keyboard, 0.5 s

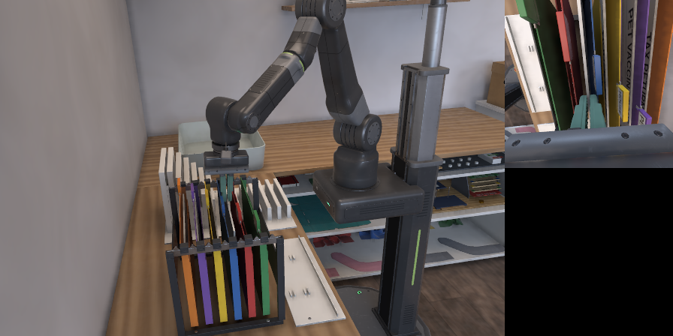R -91 493 965, -5 100 -1, -99 -6 -16, 4. Base. Camera 766, -2 40 92, 100 5 0

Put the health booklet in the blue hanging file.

> a1 f25 z10
